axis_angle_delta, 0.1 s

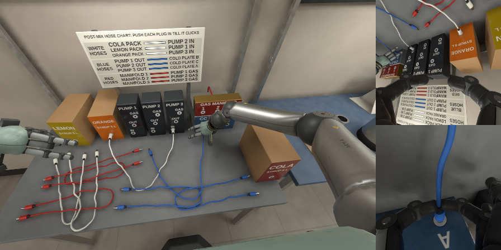R 678 -166 36, 40 19 -90, -2 98 20, 2, tips 0 -10 127, 23 77 145, 0 10 131, -23 78 145. L 492 386 332, 54 -39 -74, 58 81 0, 26, tips 0 23 129, 23 -103 129, 0 -21 130, -23 -103 129. Base. Camera 132 -8 738, 66 -9 -74, -13 -99 0

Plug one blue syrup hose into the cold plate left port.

right position: 1.0 -0.1 0.2; rotation: -0.04 0.03 -1.00 0.8; gripper: 0.0; thumb: 0.0 1.0 -0.6; index: 0.0 0.0 0.0; middle: 0.0 -2.0 -1.3; ring: 0.0 0.0 0.0
left position: 0.0 0.0 0.0; gripper: 2.6; thumb: 0.0 0.0 0.0; index: 0.0 0.0 0.0; middle: 0.0 0.0 0.0; ring: 0.0 0.0 0.0
base: 0.0 0.0 0.0
